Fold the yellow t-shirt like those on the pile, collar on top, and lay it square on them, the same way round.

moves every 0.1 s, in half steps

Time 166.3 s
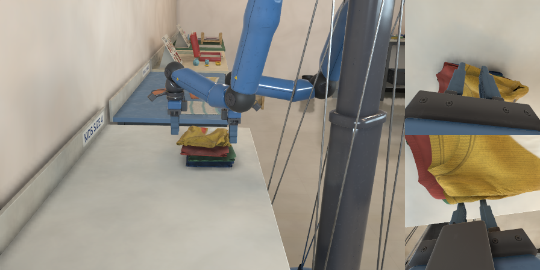C518 R531629635500600499500501600030e610573631 L475623635500600500500500600030e531573579

R503480501
R504478502
R502476503
R503474508
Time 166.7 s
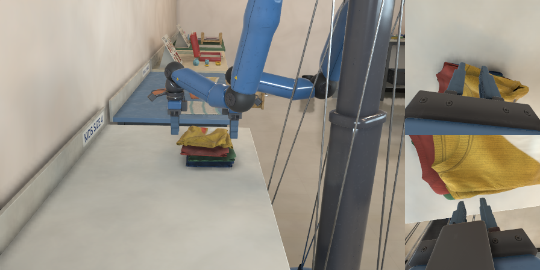C518 R531625635500600499500501600030e611573631 L475623635500600500500500600030e531573579

R504470510
R504466510
R504468510
R503480508
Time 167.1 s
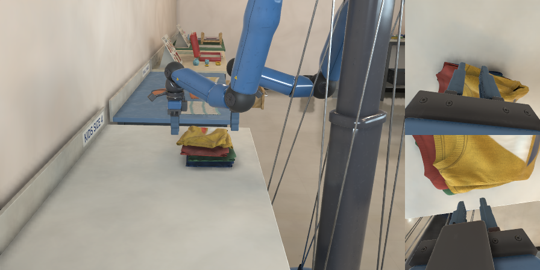C518 R532618638500600499500501600030e610573631 L475623635500600500500500600030e531573579

hold
R500498500
hold
R500500500500500500505 L500500500500500500505
R504506500 L497502502
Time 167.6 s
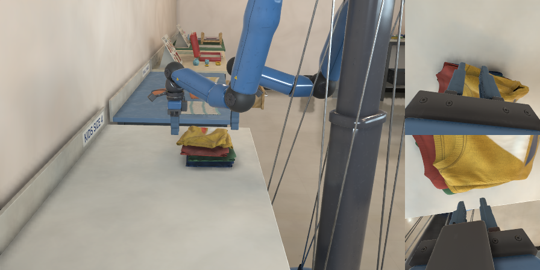C518 R532618638500600499500501600030e610573631 L475623635500600500500500600030e531573579

R512510500500500500511 L493504504502500499511
R516514499 L490506504
R517518501501498502508 L490510504501500502513
R517522501 L490516504
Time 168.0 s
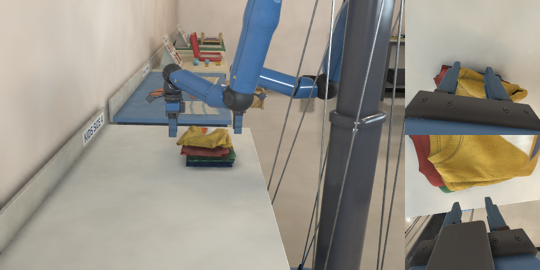C518 R535621638500600500499500600049e614574631 L473625636500600501500499600049e530573579

R518526498500500500506 L492518505500500500507
R513532499 L492522505
R509536499 L495526503
R504538500 L499532503
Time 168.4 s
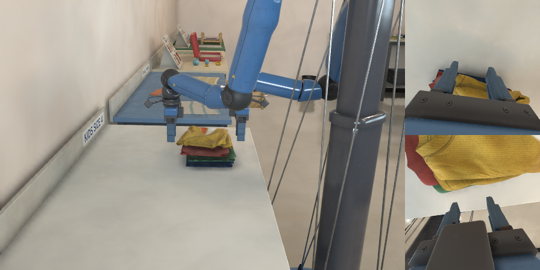C518 R538629638500600500499500600055e617574631 L472630637500600501500499600056e528572580

R503542501501500502503 L501534502
R502544499 L501538502
R502544499 L501540502500500500504
R500544500500500500500 L501540502
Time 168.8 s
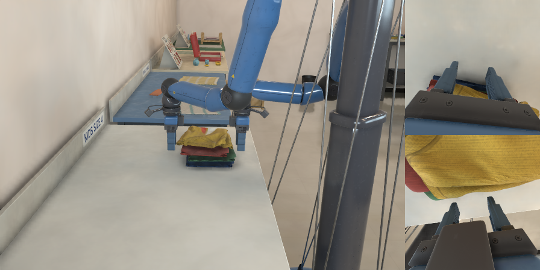C518 R538639638500600500499500600058e618575631 L472639637500600500500500600056e528572581

R500542500 L504538502
R500534500 L504534502
R500528500500500500503 L503526501
R500516500 L502514499
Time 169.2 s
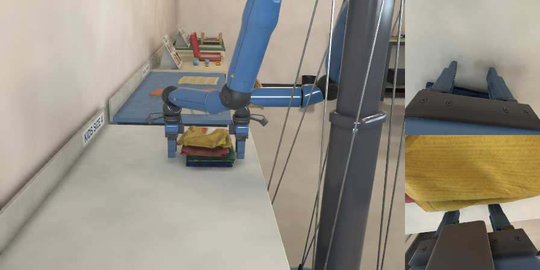C518 R538646638500600500499500600058e617574631 L473646638501600500500500600060e528572582

hold
hold
hold
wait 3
R498498501 L506498501
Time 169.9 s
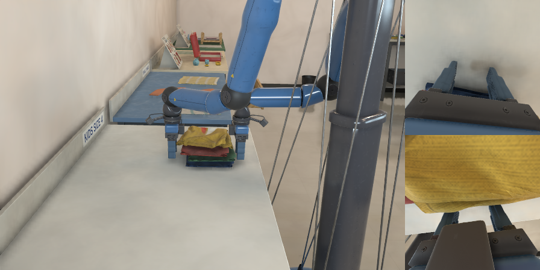C518 R538646638500600500499500600061e617574631 L473646638500600500500500600060e528572582

L507498500
R497500499 L509500499
R497500499 L509500499
R497500499 L510500501
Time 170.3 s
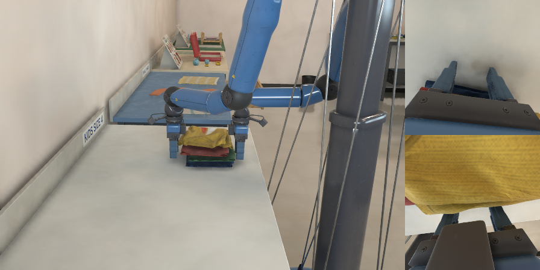C518 R538646638500600500499500600061e616574631 L474646638500600500500500600060e529572581

R497500499 L510500501
R497500499 L512500500
R497500499 L512500500
R497500499 L510500501
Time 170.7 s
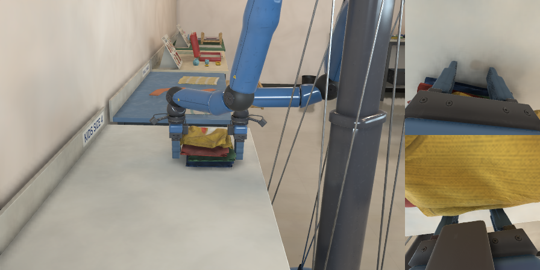C518 R537646638500600500499500600061e616574631 L477646638500600500500500600060e530573580

R496498500 L510498501
L512500500
R496500500 L511500498
R496500500 L511500498
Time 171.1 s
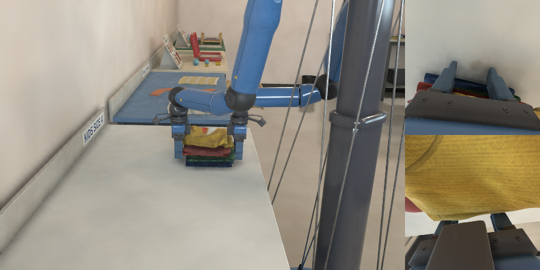C518 R536646638500600500499500600061e615574631 L479646638500600500500500600060e532573579

R496500500 L512500500
R496498500500502500500 L510500501498500501500
R496498500 L510500501
R496500500500500500497 L510500501
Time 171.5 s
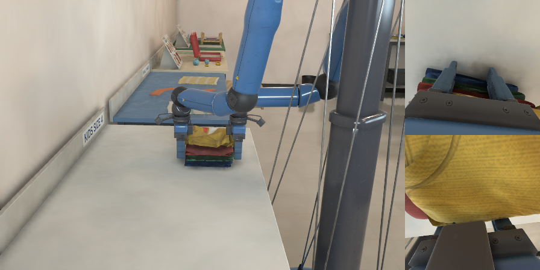C518 R536646638500600500500500600061e614574631 L481646638500600500500500600060e533574578

R497500499500500500496 L509500499
R500500500500500500509 L500500500500500500500
hold
hold
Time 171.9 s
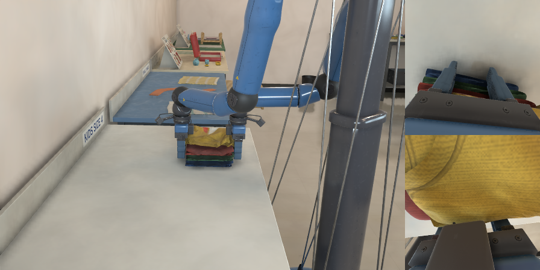C518 R535646638500600500499500600060e614574631 L481646638500600500500500600060e533574578

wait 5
L502498499
R498498501
R497498502 L503500501
R498498504 L502500503
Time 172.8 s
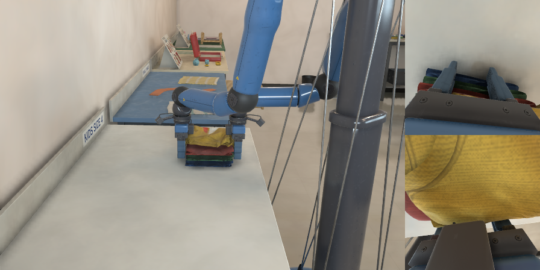C518 R535646638500600500499500600060e614574631 L481646638499600500500500600060e533574578

R497500507 L503500508
R498500508 L504500510
R497498511 L504500510
R497498511 L502500511
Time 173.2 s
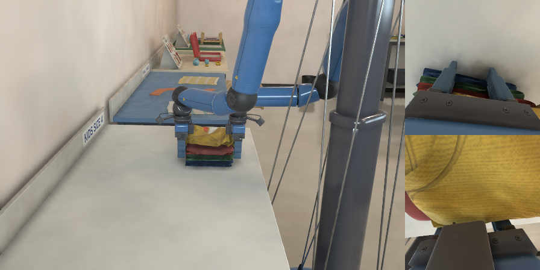C518 R535646640500600500499500600060e614574631 L481646640500600500501500600060e532573579

R497498511 L503500512
R497500511 L503500512
R496500509 L502500511
R497498507 L503500508
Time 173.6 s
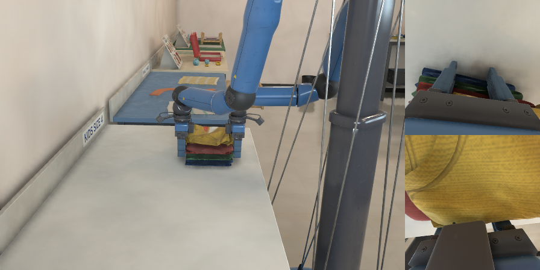C518 R535646642500600500499500600060e613574632 L481646642500600500501500600060e531573581

R497498507 L504500507
hold
hold
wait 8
R502498499 L498500501
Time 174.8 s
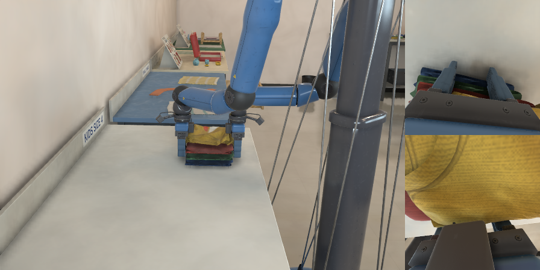C518 R535646643500600500499500600060e613574632 L481646643500600500501500600060e531573582

R504498500501502502500 L496498500502496499500
R509498499 L491498501
R511496498500502500497 L490496499500498500497
R508490497500502500497 L493490500500498500496
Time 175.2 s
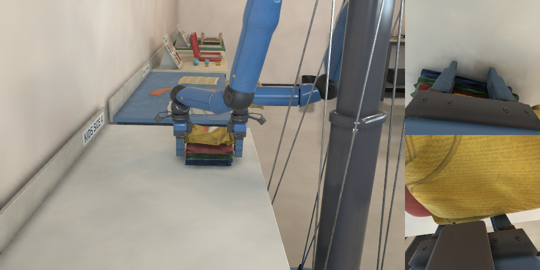C518 R537645643499600500500500600060e615574632 L480645643500600500499500600060e530572582

R506480498 L494480499500500500505
R504464500 L496464498
R503448498500500500495 L498448497500500500497
R502440496 L498440497
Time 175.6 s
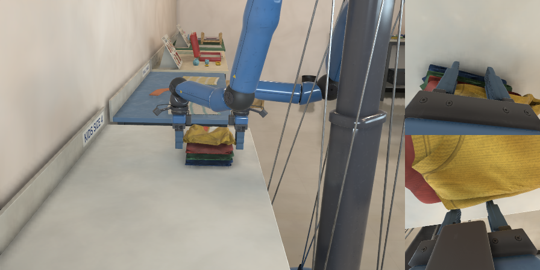C518 R538636642499600500501500600052e617574631 L479636642500600501499499600052e531573581

R502438496499500498495 L500438496500500500496
R501444494 L500444496
R498452494500500500496 L501452494499500498495
R496458490 L502458492
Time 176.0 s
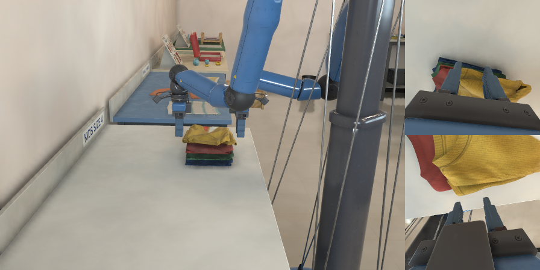C518 R538624641499600500501500600043e617574631 L479625641500600500499500600043e531573581

R496462490500500500497 L504460491500500500497
R496466490 L505466490
R496470490 L504472491
R498482494 L503484493
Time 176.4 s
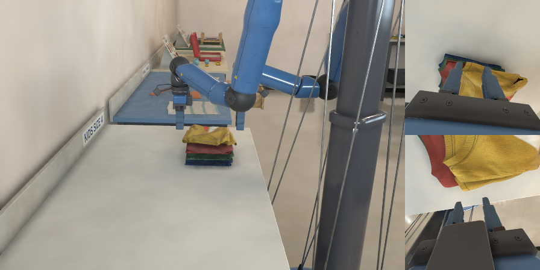C518 R537617639499600500501500600040e616574631 L480618639500600501499499600040e531573580

L501494497
hold
hold
hold
hold
